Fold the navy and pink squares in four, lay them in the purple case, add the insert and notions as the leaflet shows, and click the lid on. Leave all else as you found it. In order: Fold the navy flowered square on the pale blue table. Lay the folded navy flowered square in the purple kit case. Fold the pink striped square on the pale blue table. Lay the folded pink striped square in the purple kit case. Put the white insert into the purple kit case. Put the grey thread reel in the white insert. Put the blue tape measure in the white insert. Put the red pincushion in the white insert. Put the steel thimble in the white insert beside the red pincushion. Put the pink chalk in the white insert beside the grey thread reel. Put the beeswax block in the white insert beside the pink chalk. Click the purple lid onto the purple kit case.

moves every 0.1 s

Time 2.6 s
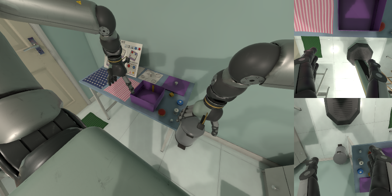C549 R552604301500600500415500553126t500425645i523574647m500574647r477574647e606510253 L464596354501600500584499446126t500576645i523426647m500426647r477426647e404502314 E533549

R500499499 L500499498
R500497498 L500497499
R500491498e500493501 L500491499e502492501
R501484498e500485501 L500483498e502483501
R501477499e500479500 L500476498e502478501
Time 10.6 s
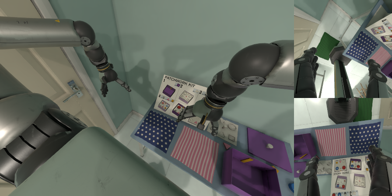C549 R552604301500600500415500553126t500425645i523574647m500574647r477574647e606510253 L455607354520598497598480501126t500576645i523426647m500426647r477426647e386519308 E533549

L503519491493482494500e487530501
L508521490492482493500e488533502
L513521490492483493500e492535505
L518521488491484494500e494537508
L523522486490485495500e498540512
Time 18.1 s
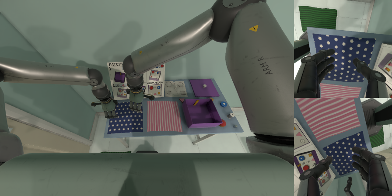C557 R484639327500600500476500403050t500464645i523532647m500532647r477532647e546523316 L443657325500600499494501600047t500535645i523470646m500470646r477470646e385546300 E500556

R496528501500491500500t500509498i500496499m500496499r500496499 L500512500i500498500m500498500r500498500e505506504
R496528501501490501500t500502500i500500501m500500501r500500501 L500512500i500499501m500499501r500499501
R497528501501491501500i500501500m500501500r500501500 L501512500t500499500
R497528501500491500500 L500512500e502513502
R497527501500491500500e492528504 L500512500501499501500e500515500
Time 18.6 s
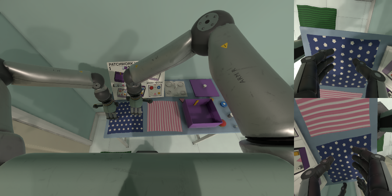C557 R482655328500600500494500400047t500467645i523531647m500531647r477531647e540533318 L442664326500600500494500600047t500534645i523469647m500469647r477469647e386550302 E500556

R496528500500491500500e497534505 L500511499e500514500
R496528501500491500500e498533504 L501507499
R497526501500491500500e496530502
R499515500501495500500e498519501
Re499507500
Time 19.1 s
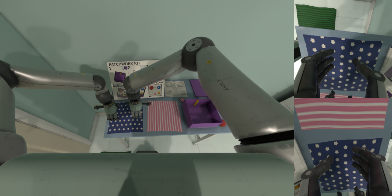C557 R480667328500600500507500400047t500467645i523531646m500531646r477532646e538548319 L442667326500600500493500600047t500534645i523469647m500469647r477469647e386554301 E500556

hold
hold
hold
R501500499
hold
hold
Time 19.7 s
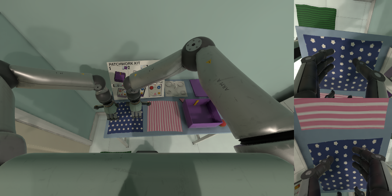C557 R480667329500600500506500400047t500467645i523531646m500532646r477532646e538548320 L442667326500600500493500600047t500534645i523469647m500469647r477469647e386554301 E500556

R501499498
hold
hold
R502498499
hold
R501499499
